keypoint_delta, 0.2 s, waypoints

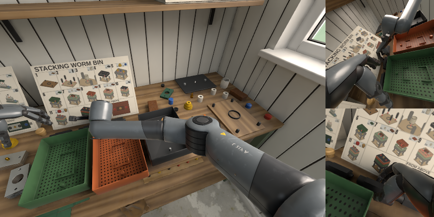R -331 512 409, -32 94 -11, -33 0 95, 28, tips 17 24 123, 26 69 124, 6 67 124, -13 40 65. L -463 375 277, 1 100 -1, -59 0 -81, 96, tips 17 13 122, 29 -106 123, 6 -107 125, -18 -107 121. Base. Head -4 44. Camera 531, 0 69 72, 100 0 0

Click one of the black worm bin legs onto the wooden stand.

R500501500495500515506501485t503531490i499484496m500487495r500500497 L500500500 B500500500
